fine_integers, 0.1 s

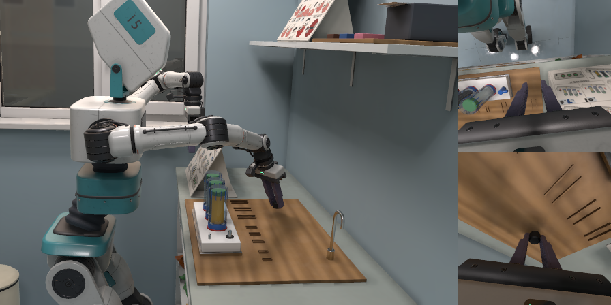R 622 95 55, 35 25 -90, -59 81 0, 28. L 310 241 219, 0 0 -100, -8 100 0, 35. Base. Camera 252 -1618 619, 11 97 -22, 99 -10 5
62242,9526,5480,-8475,25763,1864,2833,30955,24102,21896,-1197,31378,-47,3453,0,0,0

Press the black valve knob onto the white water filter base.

59520,6171,8686,-9058,25748,2098,1785,30961,24092,21942,-1199,31373,-37,3454,8,6,2
